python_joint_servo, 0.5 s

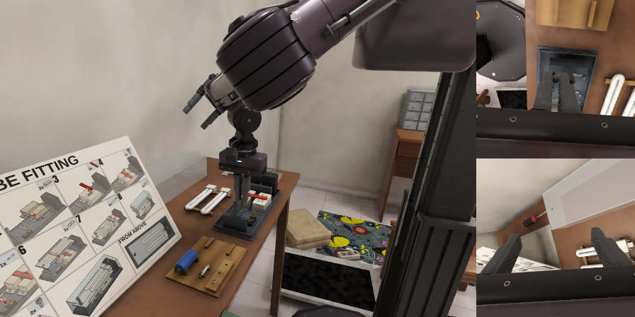R joints 76 52 -101 102 -24 -18 -24, 589 -108 266, 56 42 -71, -29 -70 -65, 90. L joints 50 34 -82 99 -78 -35 51, 369 105 120, 0 0 -100, 99 -13 0, 8. Torso joints 918. Base. Camera 214 703 454, 25 -90 -35, -96 -28 2
right.servo_j([1.326, 0.900, -1.761, 1.779, -0.415, -0.309, -0.417])
right.gripper.move(0.090)
left.servo_j([0.865, 0.591, -1.435, 1.720, -1.356, -0.609, 0.885])
left.gripper.move(0.008)
torso.move(0.918)
base.move(0.000, 0.000, 0.000)

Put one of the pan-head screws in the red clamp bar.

right.servo_j([1.327, 0.902, -1.760, 1.783, -0.417, -0.309, -0.416])
left.servo_j([1.059, 0.211, -1.691, 1.493, -1.288, -0.482, 1.107])
left.gripper.move(0.000)
torso.move(0.917)
